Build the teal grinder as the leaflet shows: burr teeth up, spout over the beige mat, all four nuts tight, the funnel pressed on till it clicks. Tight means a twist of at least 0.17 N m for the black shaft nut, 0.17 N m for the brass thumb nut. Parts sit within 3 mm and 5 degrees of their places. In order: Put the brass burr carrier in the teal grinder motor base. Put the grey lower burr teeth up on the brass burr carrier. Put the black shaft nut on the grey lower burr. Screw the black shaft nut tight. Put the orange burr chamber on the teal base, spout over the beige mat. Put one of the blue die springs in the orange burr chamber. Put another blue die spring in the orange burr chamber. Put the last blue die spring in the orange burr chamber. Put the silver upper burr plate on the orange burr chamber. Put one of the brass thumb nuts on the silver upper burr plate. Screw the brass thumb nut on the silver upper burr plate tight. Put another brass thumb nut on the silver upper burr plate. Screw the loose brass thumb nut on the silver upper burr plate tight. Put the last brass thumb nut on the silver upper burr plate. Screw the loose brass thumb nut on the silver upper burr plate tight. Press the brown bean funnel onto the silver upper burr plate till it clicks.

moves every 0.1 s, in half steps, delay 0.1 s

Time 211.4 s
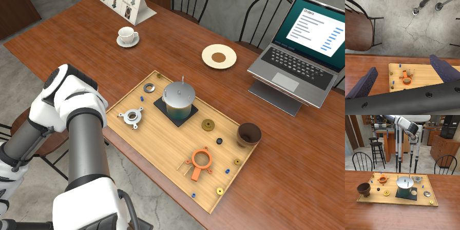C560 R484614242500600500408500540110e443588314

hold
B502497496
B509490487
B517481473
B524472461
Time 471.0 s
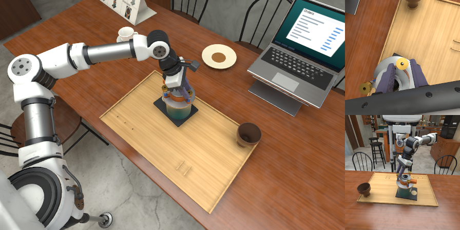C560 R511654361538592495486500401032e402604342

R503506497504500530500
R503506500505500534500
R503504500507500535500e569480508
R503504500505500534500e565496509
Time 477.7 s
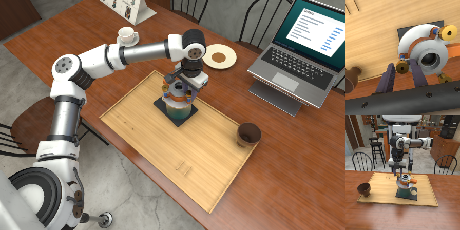C560 R512656361500600500415500552032e424610348

R500500500500378500500
R500500500500378500500
R500500500500380500500
R500500500500380500500
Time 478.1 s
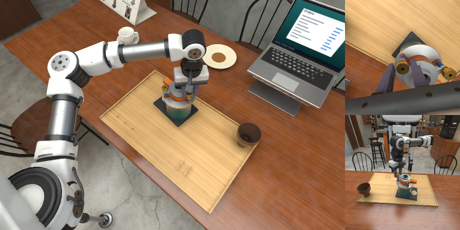C560 R512656361500600500405500468032e424606347

R500500500500380500500
R500500500500378500500
R500500500500378500500
R500500500500378500500
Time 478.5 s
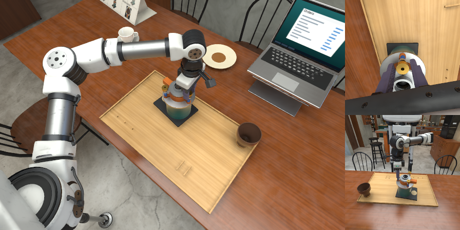C560 R512656361500600500464500407032e424601345

R500500500500380500500
R500500500500380500500
R500500500500380500500e499496499
R500498500500378500500e499504501
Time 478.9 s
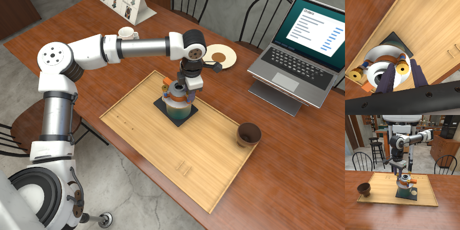C560 R512656361500600500548500412032e424597344

R500500500500378500500
R500500500500380500500e500500500
R500500500500380500500e499504501
R500502500500378500500e500500500
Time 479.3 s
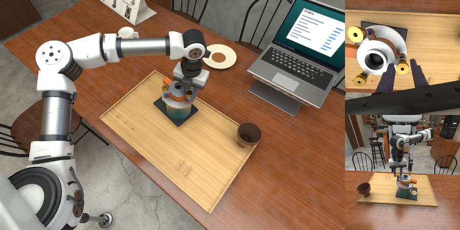C560 R512656361500600500598500480032e424598344

R500498500500378500500e501504501
R500500500500380500500
R500500500499380501500
R500500500499382501485
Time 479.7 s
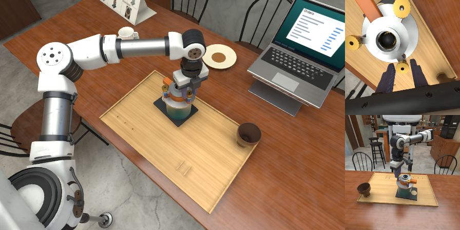C560 R512656361500600500579500562032e424596344

R501500499500400500500e504480493
R500500500500430500500
R500500500500486500500
R500500500500540500500
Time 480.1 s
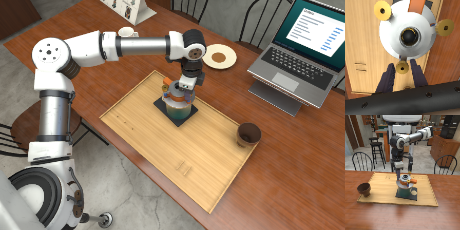C560 R512656361500600500528500596028e424593342

R500500500500584500500
R500500500500608500500
R500500500500620500493
R500500500500622500500
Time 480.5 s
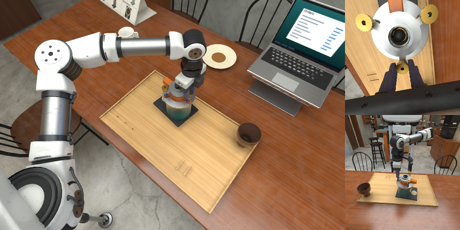C560 R512656361500600500579500561023e424597344

R501500501499622499500
R501500501499622499500
R501500501500622497500
R501500501500622497500
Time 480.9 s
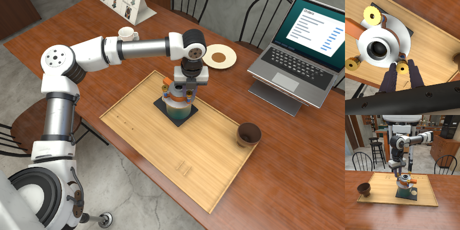C560 R512656361499600500598501478023e424603346

R501500501500622497500
R501500501500622497500
R501500501500622497500
R501500501499622499500
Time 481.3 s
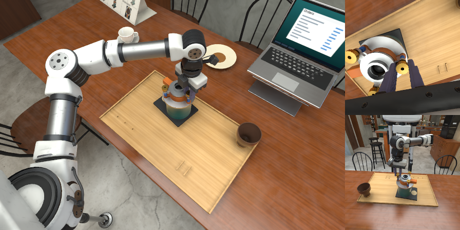C560 R512656361500600500546500411023e424607347

R501500501500622500500
R501500501499622499500
R501500501499622499500
R501500501500624497500
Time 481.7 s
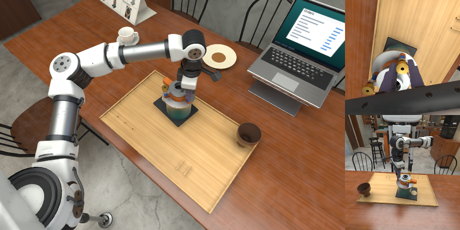C560 R512656361500600500461500408023e424611348

R501500501501624499500
R500500500500622500500
R500500500500622500500e499490499
R500500500500622500500
